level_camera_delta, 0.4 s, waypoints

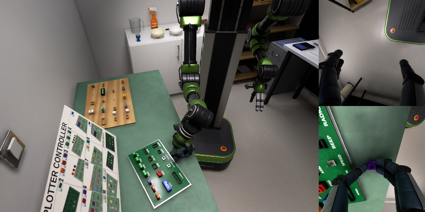R 72 726 440, 3 100 2, 92 -3 40, 17, tips 0 -17 145, 12 16 147, -12 16 147. L 569 804 833, -5 93 -36, 13 37 92, 126, tips 0 75 145, 12 -74 147, -12 -74 147. Base. Camera 1594, -3 69 72, 100 4 0

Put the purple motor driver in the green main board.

R500501499500500500484t500509497i500492498m500492498 L500500500500500500500
